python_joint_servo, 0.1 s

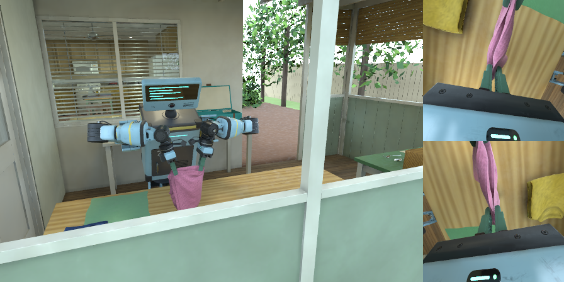R joints 136 31 -98 105 -69 74 161, 466 -63 1038, 0 25 -97, 100 1 0, 8. L joints 127 32 -88 104 106 -82 -17, 470 67 1042, 0 -25 -97, -100 0 0, 8. Torso joints 414. Base. Camera 1746 -311 1547, -91 31 -26, 33 94 -2
right.servo_j([2.367, 0.545, -1.717, 1.835, -1.198, 1.290, 2.815])
right.gripper.move(0.008)
left.servo_j([2.224, 0.559, -1.530, 1.823, 1.848, -1.423, -0.291])
left.gripper.move(0.008)
torso.move(0.414)
base.move(0.000, 0.000, 0.000)

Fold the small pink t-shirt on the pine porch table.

right.servo_j([2.368, 0.541, -1.717, 1.835, -1.199, 1.291, 2.818])
left.servo_j([2.223, 0.563, -1.530, 1.826, 1.848, -1.423, -0.292])
left.gripper.move(0.007)
base.move(0.002, -0.024, 0.000)
